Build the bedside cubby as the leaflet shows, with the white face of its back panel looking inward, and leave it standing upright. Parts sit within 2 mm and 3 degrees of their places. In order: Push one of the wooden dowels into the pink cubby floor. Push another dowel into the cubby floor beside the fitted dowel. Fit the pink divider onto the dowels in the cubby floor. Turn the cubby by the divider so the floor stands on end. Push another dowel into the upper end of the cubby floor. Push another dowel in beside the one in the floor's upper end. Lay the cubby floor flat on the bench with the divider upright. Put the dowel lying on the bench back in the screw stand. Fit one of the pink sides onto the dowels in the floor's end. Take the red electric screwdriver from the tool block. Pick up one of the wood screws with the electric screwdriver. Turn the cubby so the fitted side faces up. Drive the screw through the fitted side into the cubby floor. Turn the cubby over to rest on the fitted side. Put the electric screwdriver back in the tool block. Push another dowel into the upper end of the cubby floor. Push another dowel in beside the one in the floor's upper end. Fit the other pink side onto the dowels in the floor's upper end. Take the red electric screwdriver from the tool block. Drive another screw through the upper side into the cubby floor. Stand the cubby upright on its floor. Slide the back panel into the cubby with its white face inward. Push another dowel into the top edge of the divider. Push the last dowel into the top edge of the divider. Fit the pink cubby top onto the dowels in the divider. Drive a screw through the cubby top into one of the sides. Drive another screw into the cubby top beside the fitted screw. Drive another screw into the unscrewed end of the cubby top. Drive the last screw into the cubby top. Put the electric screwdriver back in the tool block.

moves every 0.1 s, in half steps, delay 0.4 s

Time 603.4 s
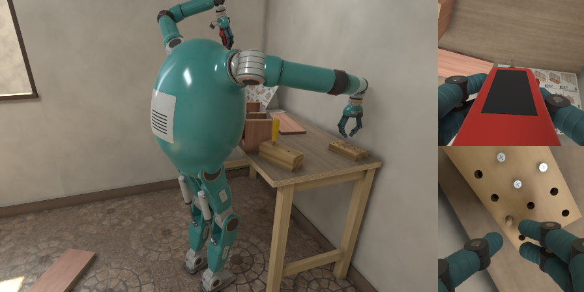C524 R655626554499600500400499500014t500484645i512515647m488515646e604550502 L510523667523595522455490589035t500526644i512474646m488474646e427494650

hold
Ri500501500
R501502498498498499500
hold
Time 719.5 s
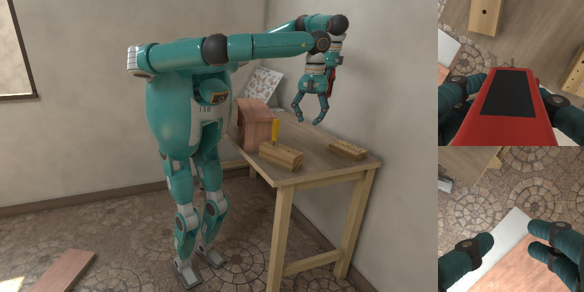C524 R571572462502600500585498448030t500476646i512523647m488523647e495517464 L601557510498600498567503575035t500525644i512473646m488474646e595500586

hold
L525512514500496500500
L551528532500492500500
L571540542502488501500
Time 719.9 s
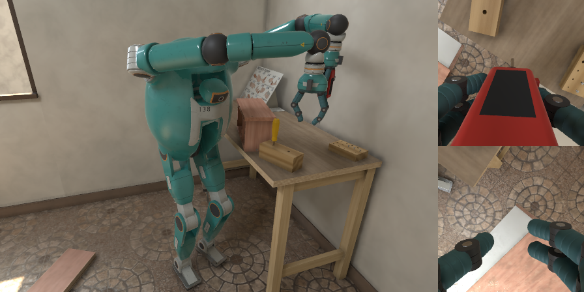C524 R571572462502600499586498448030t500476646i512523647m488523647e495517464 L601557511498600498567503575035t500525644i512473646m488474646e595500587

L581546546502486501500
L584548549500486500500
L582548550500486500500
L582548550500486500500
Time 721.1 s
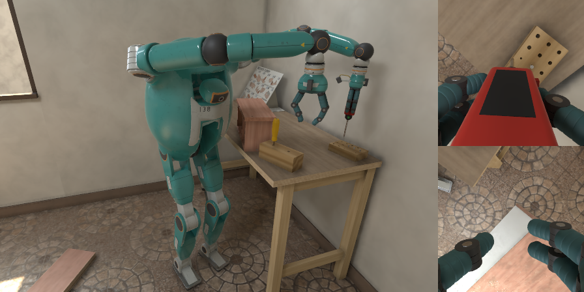C524 R571572462502600499586498448030t500476646i512523647m488523647e495517464 L648585538498600498543503590035t500525644i512473646m488474646e598512593

hold
L498498499500500500500
hold
hold
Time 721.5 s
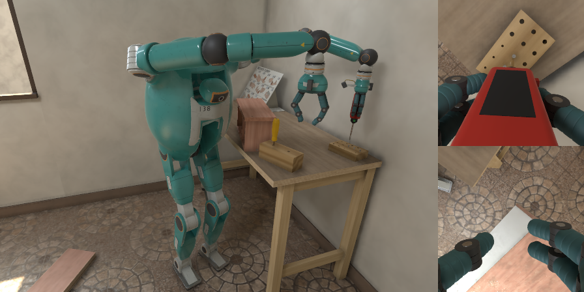C524 R571572462502600499586498448030t500476646i512523647m488523647e495517464 L654588542499600497540503591035t500525644i512473646m488474646e599514591

hold
hold
L500494500
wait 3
L499512502
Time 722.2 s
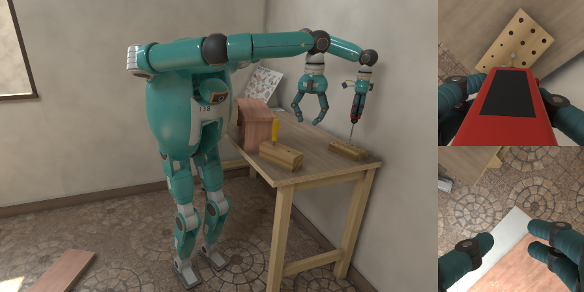C524 R571572462502600499586498448030t500476646i512523647m488523647e495517464 L654588542499600497540503591035t500525644i512473646m488474646e599514591

L499524502
L499526502
L499518502
L499508502
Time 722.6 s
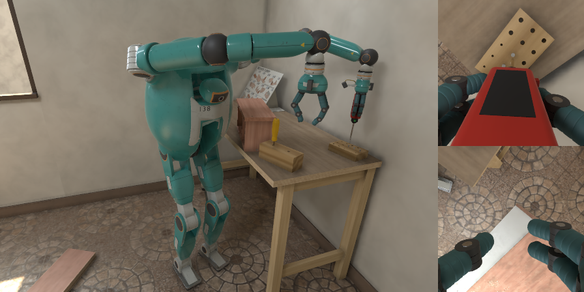C524 R571572462502600499586498448030t500476646i512523647m488523647e495517464 L653590542499600497540503592035t500525644i512473646m488474646e599515591

hold
hold
hold
hold
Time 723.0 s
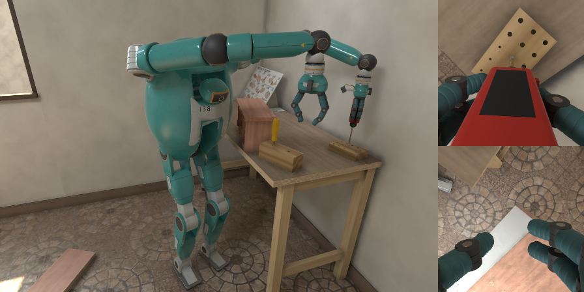C524 R571572462502600499586498448030t500476646i512523647m488523647e495517464 L653594542499600497540503591035t500525644i512473646m488474646e599516591

L501500498
L501504498
L500506497497500500500
L498508499
L499508502
L500508500
R500500500
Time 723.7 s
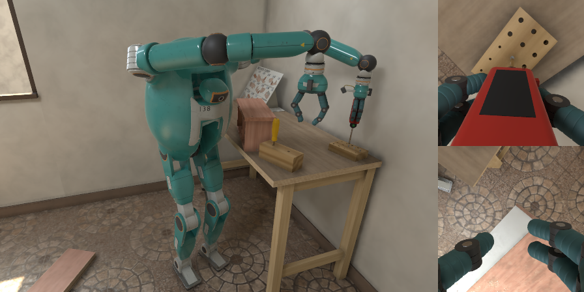C524 R571572462502600499586498448030t500476646i512523647m488523647e495517464 L654595542499600497540503591035t500525644i512473646m488474646e599517591

hold
hold
L500502500
hold
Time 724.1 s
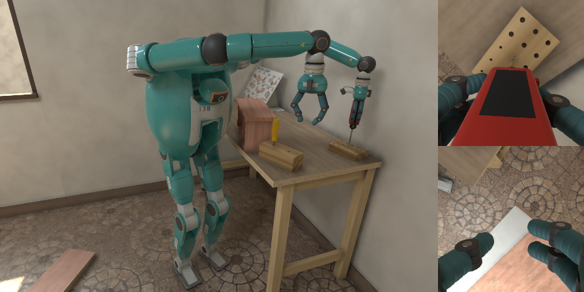C524 R571572462502600499586498448030t500476646i512523647m488523647e495517464 L653595542499600496540504591035t500525644i512473646m488474646e599517591

L500502500500500500500
hold
hold
hold
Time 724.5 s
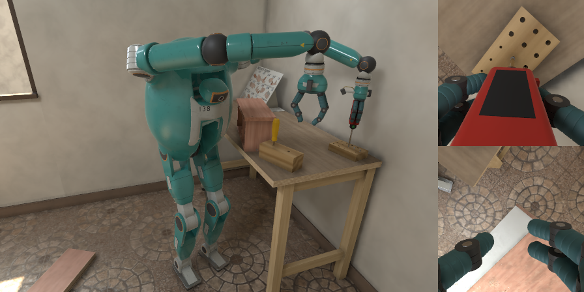C524 R571572462502600499586498448030t500476646i512523647m488523647e495517464 L654595542499600496540504592035t500525644i512473646m488474646e599517591

hold
hold
hold
hold
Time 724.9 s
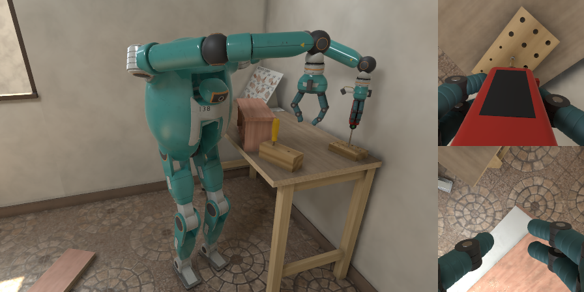C524 R571572462502600499586498448030t500476646i512523647m488523647e495517464 L653595542499600496540504592035t500525644i512473646m488474646e599517591

hold
hold
hold
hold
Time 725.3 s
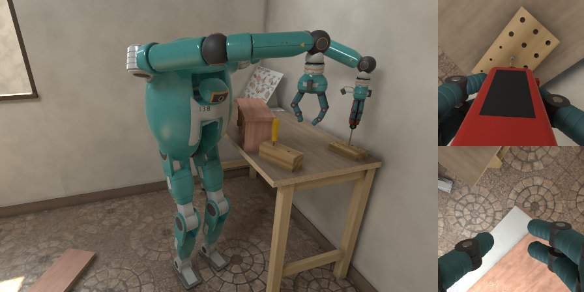C524 R571572462502600499586498448030t500476646i512523647m488523647e495517464 L653595542499600496540504592035t500525644i512473646m488474646e599517591

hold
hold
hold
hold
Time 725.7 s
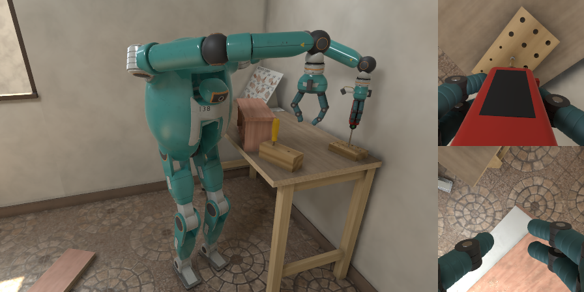C524 R571572462502600499586498448030t500476646i512523647m488523647e495517464 L653595542499600496540504592035t500525644i512473646m488474646e599517591

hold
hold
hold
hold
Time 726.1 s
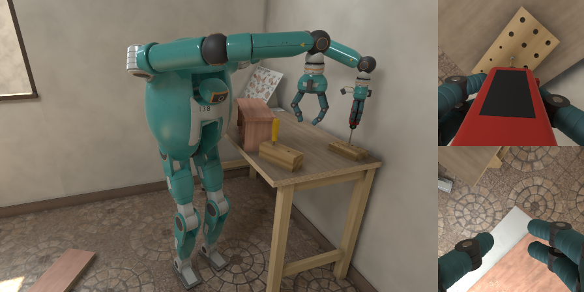C524 R571572462502600499586498448030t500476646i512523647m488523647e495517464 L653595542499600496540504592035t500525644i512473646m488474646e599517591

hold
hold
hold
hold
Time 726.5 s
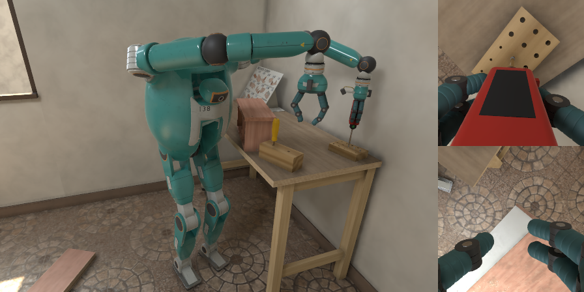C524 R571572462502600499586498448030t500476646i512523647m488523647e495517464 L653595542499600496540504592035t500525644i512473646m488474646e599517591

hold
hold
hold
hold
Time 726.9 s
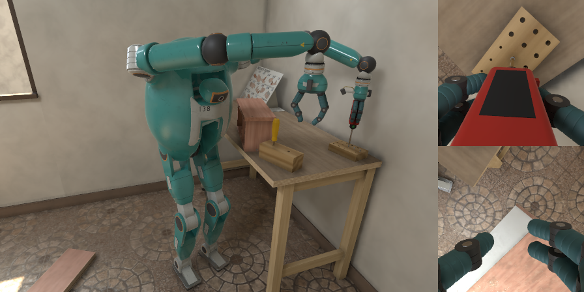C524 R571572462502600499586498448030t500476646i512523647m488523647e495517464 L653595542499600496540504592035t500525644i512473646m488474646e599517591

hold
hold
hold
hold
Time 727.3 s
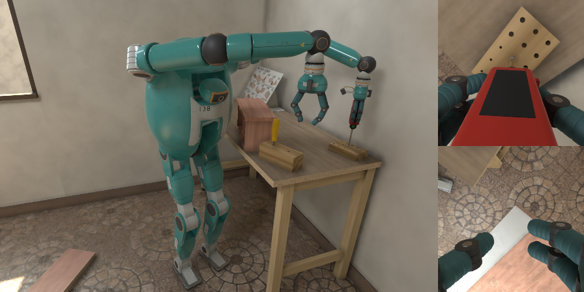C524 R571572462502600499586498448030t500476646i512523647m488523647e495517464 L653595542499600496540504592035t500525644i512473646m488474646e599517591

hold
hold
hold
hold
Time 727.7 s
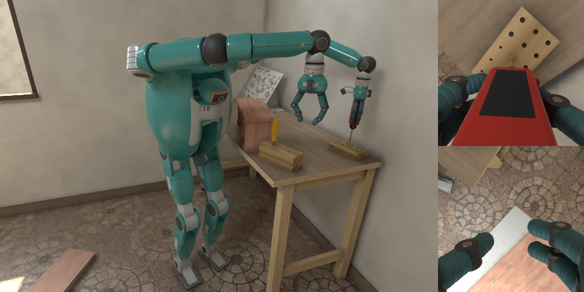C524 R571572462502600499586498448030t500476646i512523647m488523647e495517464 L653595542499600496540504592035t500525644i512473646m488474646e599517591

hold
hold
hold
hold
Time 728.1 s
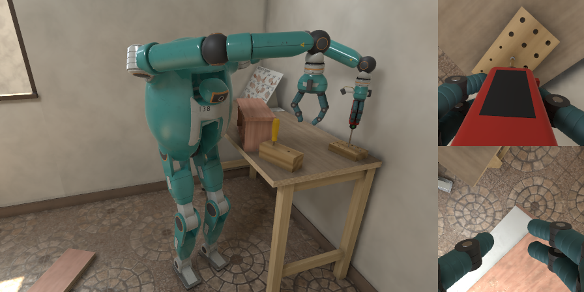C524 R571572462502600499586498448030t500476646i512523647m488523647e495517464 L653595542499600496540504592035t500525644i512473646m488474646e599517591

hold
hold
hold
L500478500
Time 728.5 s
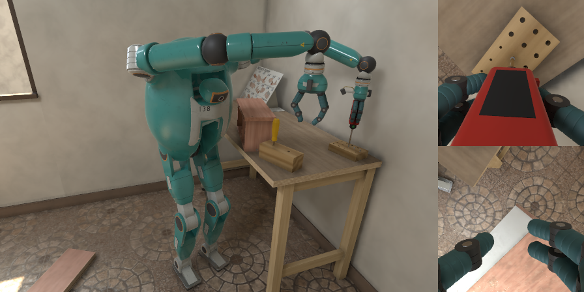C524 R571572462502600499586498448030t500476646i512523647m488523647e495517464 L653595542499600496540504592035t500525644i512473646m488474646e599517591

L500452500
L495436496
L487434490
L464430475500504500500
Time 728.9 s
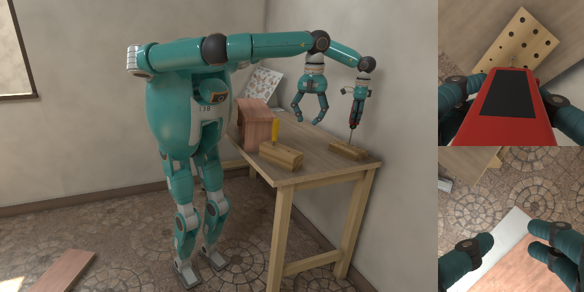C524 R571572462502600499586498448030t500476646i512523647m488523647e495517464 L653595542499600497540504592035t500525644i512473646m488474646e599517591

L440428460500506500500
L435434456500506500500
L442442461502506501500
L455454471502506501500
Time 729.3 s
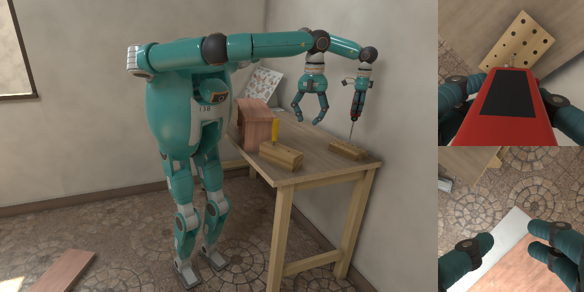C524 R571572462502600499586498448030t500476646i512523647m488523647e495517464 L651582540499600496540504591035t500525644i512473646m488474646e597512594

L467466477
L481482488
hold
hold
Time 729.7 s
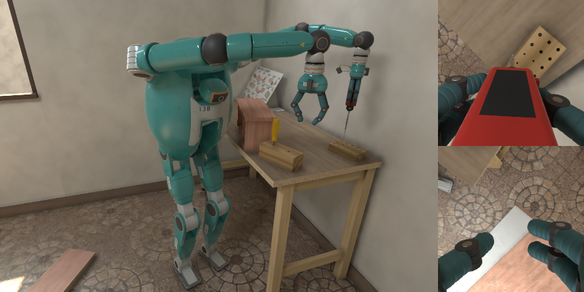C524 R571572462502600499586498448030t500476646i512523647m488523647e495517464 L638568532499600497545503589035t500525644i512473646m488474646e596507595

hold
L500498500
B499500501
B497500506
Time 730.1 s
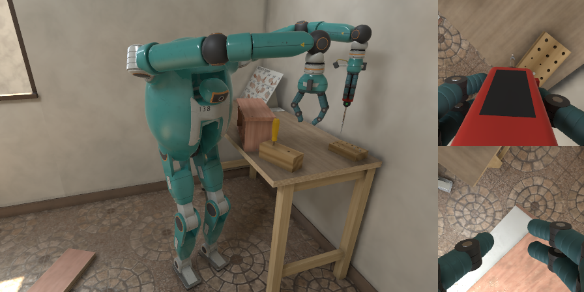C524 R571572462502600499586498448030t500476646i512523647m488523647e495517464 L635565530499600497546503589035t500525644i512473646m488474646e596507595

B494500517
B489499529
B484498541
B480498551
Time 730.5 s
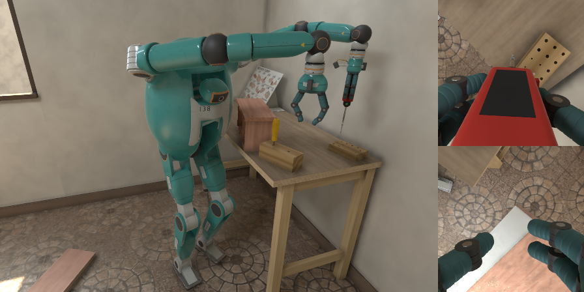C524 R572572463502600499586498449030t500476646i512523647m488523647e495517465 L635565531499600497545503589035t500525644i512473646m488474646e595507596

B476498559
B473498566
B472497571
B471496575
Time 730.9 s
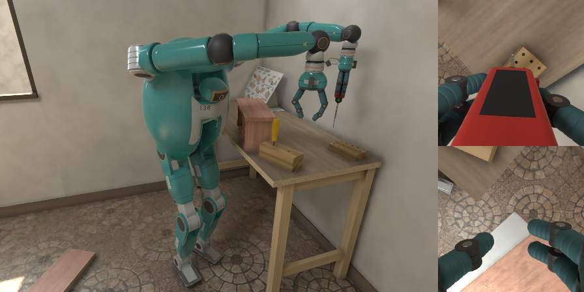C524 R577572484502600500592498461030t500476646i512523647m488523647e500517473 L630565560499600497532503595035t500525644i512473646m488474646e584507615

B470496577
B470497576
B471497573
B473497569
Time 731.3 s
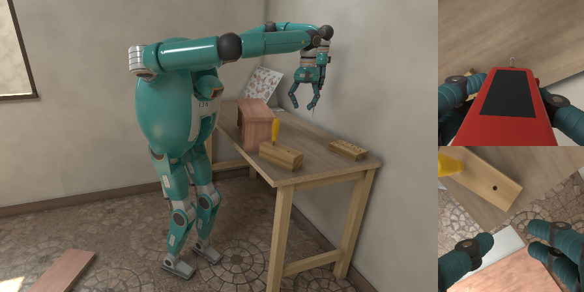C524 R579572513502600500598498480030t500476646i512523647m488523647e507517490 L617565598500600497513504599035t500525644i512473646m488474646e558507647

B476497563
B479498554
B483498545
B487499535
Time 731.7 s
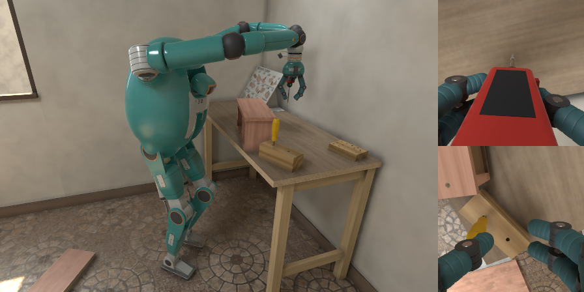C524 R574572548502600500600498502030t500476646i512523647m488523647e509517509 L592565639501600496491504600035t500525644i512473646m488474646e524507673

B491500523
B495500510
hold
hold
